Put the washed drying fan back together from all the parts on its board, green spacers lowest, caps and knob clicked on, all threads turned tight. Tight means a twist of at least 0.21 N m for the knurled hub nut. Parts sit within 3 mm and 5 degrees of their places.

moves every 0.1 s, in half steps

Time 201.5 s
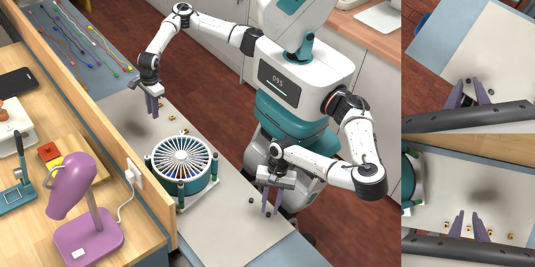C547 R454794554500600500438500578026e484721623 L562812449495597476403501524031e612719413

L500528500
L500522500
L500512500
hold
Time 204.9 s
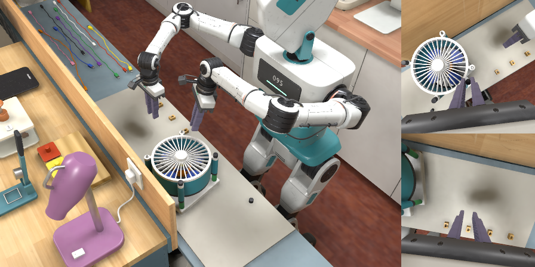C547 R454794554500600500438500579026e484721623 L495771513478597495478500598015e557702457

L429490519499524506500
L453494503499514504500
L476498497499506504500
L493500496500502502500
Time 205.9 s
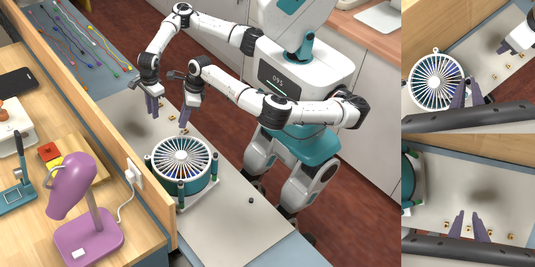C547 R454794554500600500438500579026e484721623 L484769515475597498491500600015e553704463

L498520500
L500524502
L500522502
L500520500
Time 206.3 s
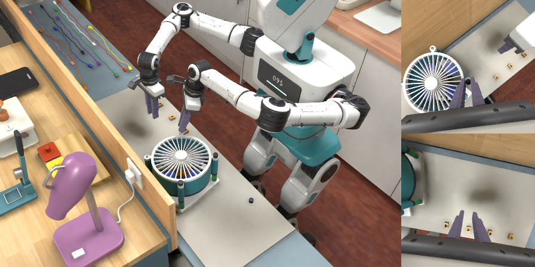C547 R454794554500600500438500579026e484721623 L484774515475597498491500600015e552706462

L500520498
L500522500
L500526500
L500532500
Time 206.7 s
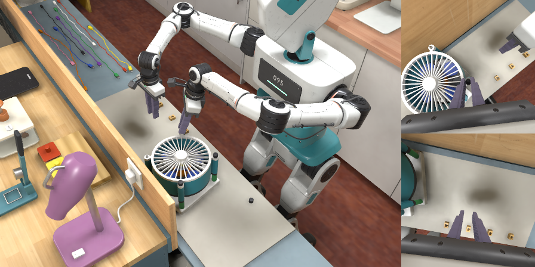C547 R454794554500600500438500578026e484721623 L484777515474596498490500600015e552708462

L500540500
L500542500
L500544500
hold
L500546500
hold
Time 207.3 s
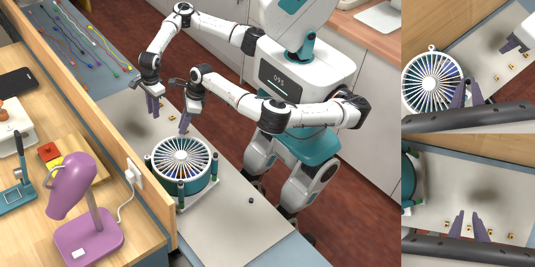C547 R454794554499600500438500578026e484721623 L484777515473596498490500600015e552708462

hold
L500532500
L500518500
L500508500
L500498500
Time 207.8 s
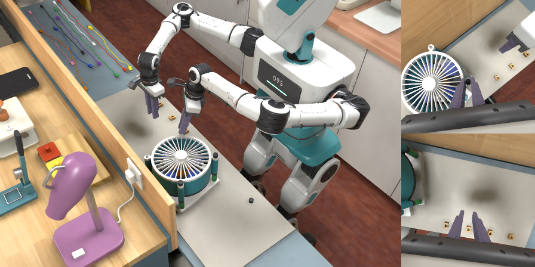C547 R454794554500600500438500579026e484721623 L484777515475597498491500600015e552708462

L500496500
hold
hold
L500494500500500500512
hold
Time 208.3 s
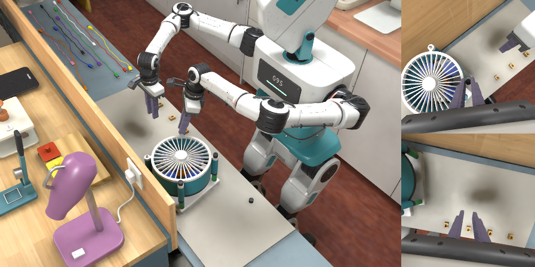C547 R453794554500600500438500579026e484721623 L484777515476597498491500600015e552708462

hold
hold
hold
hold
L502494500
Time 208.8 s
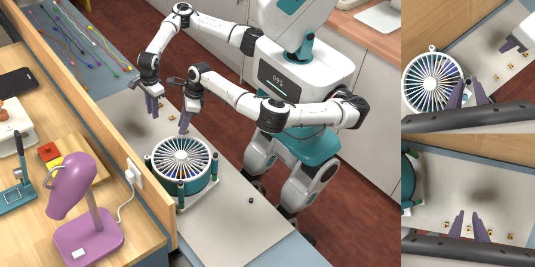C547 R454794554500600500438500579026e484721623 L484776515475597498491500600027e552707462

L502478498
R502490498500500500506 L509468483500498498500
R503474496500498502500 L521470457501496496500
R513454486498496502500 L532480431501496494500
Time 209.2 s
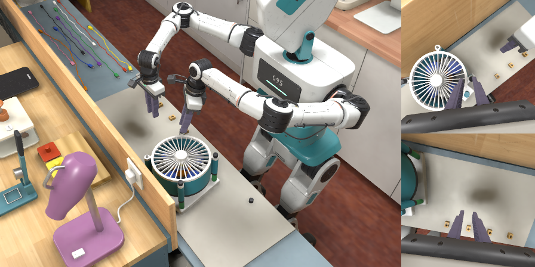C547 R454791553499600500438500578026e484720623 L486770511477597498489500599027e555705459

R530436471498496502500 L542492412503494494500
R545432456498494502500 L545502405504492493500
R558438444496494501500 L546508403502492492500e550500430
R565452439495494503500 L546512403502494492500
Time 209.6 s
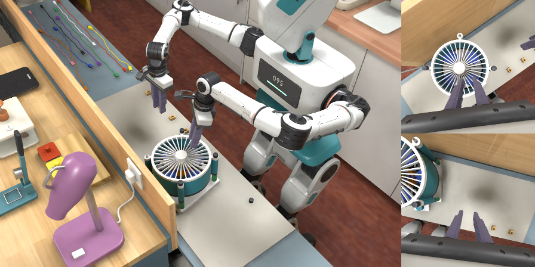C547 R463777544498600497435501576032e483715619 L496770490481598499484498599027e565704442

R570462434497494504500e488470457 L548512403502494492500
R573468431498494502500e488466449 L547518403500492492500
R575476429496494501500e489470443 L546520403500492492500
R575482429496494501500e490474439 L545520405502492492500
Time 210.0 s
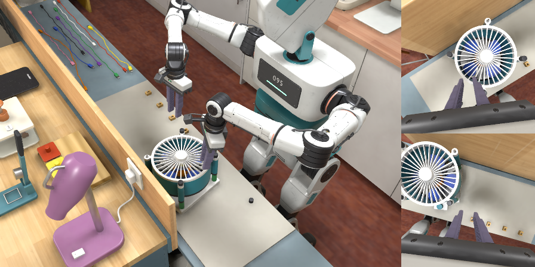C547 R477770531495600495432501573032e480708608 L505773471486599499479498598027e578707429

R575488429496494501500e493474431 L545524405502494492500
R575492427496494501500 L545526405502494492500
R575494427495494503500 L545528405500492492500
R577500430495494503500 L545530407500492492500
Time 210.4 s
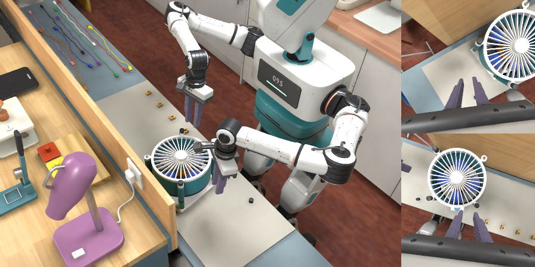C547 R496768513493599492428501569032e479703591 L516779447492600500473498596027e591712420

R577504428496494501500 L544534409500492492500
R575508427496494501500e515482413 L542540410500492492500e541516479
R573512429495494503500e521482412 L539546418502494492500e536516485
R573518429495494503500e526490411 L531546437501494494500
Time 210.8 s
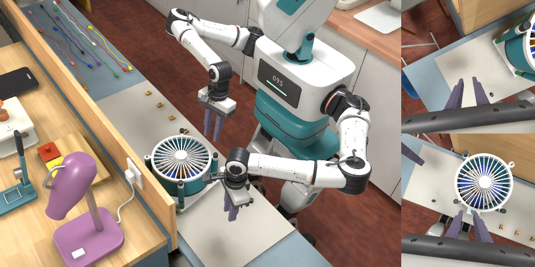C547 R513769497491599489425501566032e483699571 L526788428498600501468499595027e601716415

R575524429496492501500e529498412 L518540463
R572530433496492501500 L507528483498498498500
R570534434495494503500
R568542434495494503500
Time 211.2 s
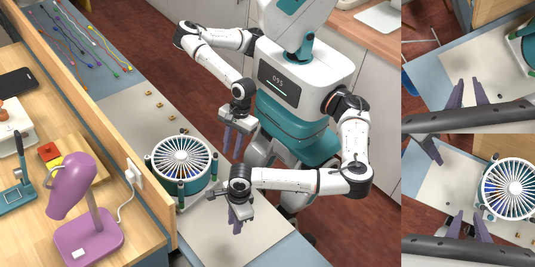C547 R529776482489598486422501562032e491699550 L528794423500600500466500594027e602719414

R565550437495494503500
R560562443493494503500
R553572447493494503500
R543578457495494503500
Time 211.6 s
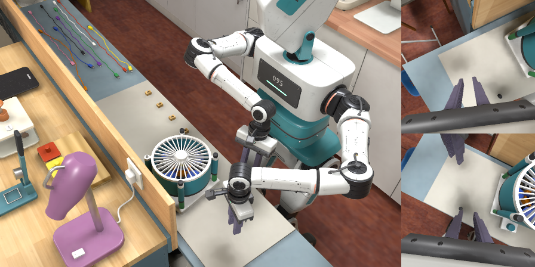C547 R543789469488598482419500558032e501706534 L528794423500600500466500594027e602719414

R530584469495494503500
R516576483
R505556493498496502500
R502534498
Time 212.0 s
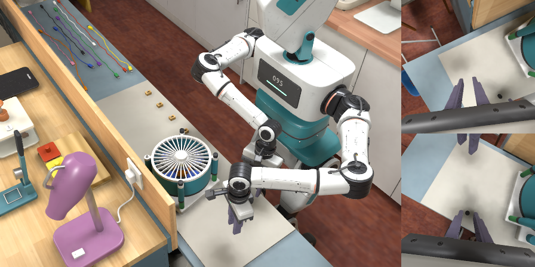C547 R548805464486597480417500556032e506715527 L528794423500600500466500594027e602719414

R500514498
hold
hold
hold
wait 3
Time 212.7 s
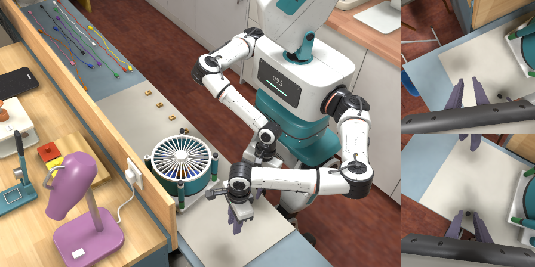C547 R548807464486597480417500555032e506716526 L528794423500600500466500594027e602719414

R500510502
R498522500e503506496
R498530500e505508495
R500530500
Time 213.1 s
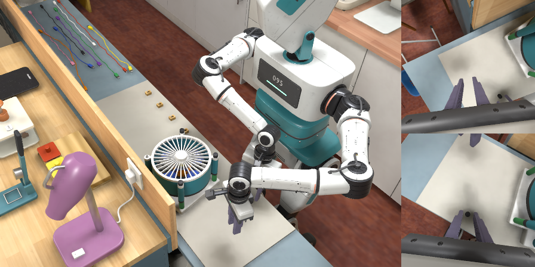C547 R548811464486597480417500555032e506717526 L528794423500600500466500594027e602719414

R500526500
R500522500498500500500
hold
R500504500
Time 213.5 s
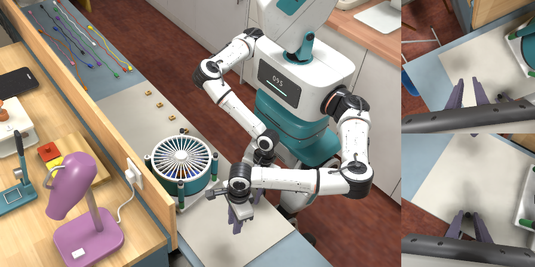C547 R548816464486597479417500555032e507719525 L528794423500600500466500594027e602719414

hold
R500500500500500500468
hold
hold
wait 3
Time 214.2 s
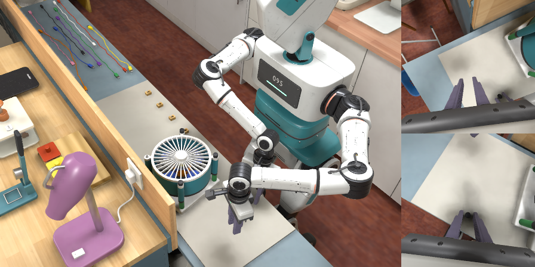C547 R548816464486597479417500555019e507719525 L528794423500600500466500594027e602719414

hold
hold
R500490500
R500474500
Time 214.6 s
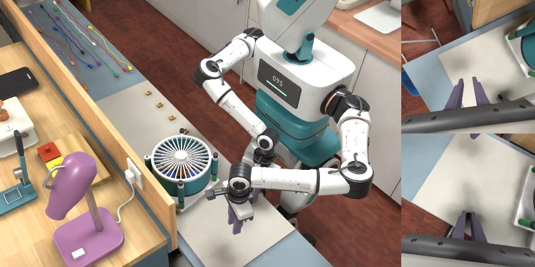C547 R548814464486597479417500555015e507719525 L528794423500600500466500594027e602719414

R494452501500502500500
R485428503500504500500
R472414507502504500500
R459412510502504500500
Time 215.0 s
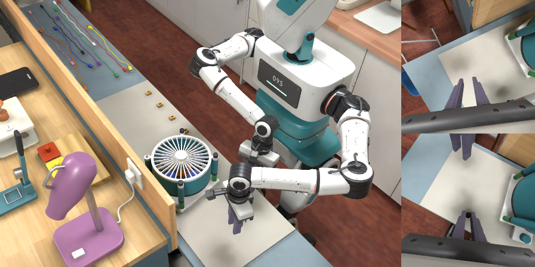C547 R543798465486597479418500557014e504711530 L528794423500600500466500594027e602719414

R447418512500506500500
R436426514500506500500
R426434516
R417442518502504500500
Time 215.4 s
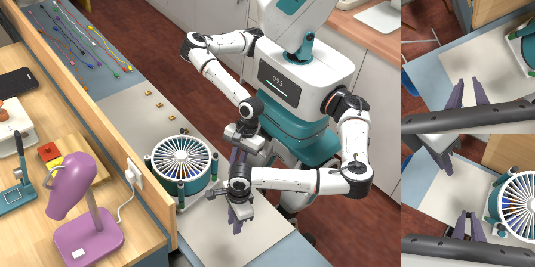C547 R530783468485597480420500560014e496703541 L528794423500600500466500594027e602719414

R413450520502506500500
R411456519500506500500
R409462519500506502500
R406468522
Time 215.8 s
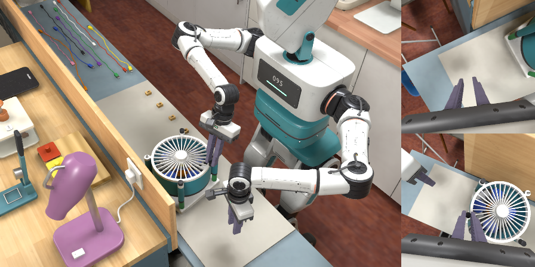C547 R508772473484597481423500563014e489700553 L528794423500600500466500594027e602719414

R404474522500504500500
R402478522500506500500
R402482522500506502500e484500538
R402484520500506502500e487500534
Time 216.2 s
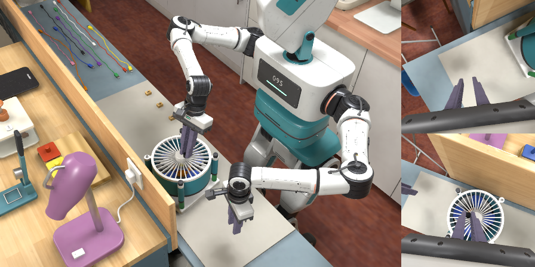C547 R486767478484597481425500566014e484701564 L528794423500600500466500594027e602719414

R400488521e488506530
R400494523502504500500
R402500522500506500500
R408504521500506502500
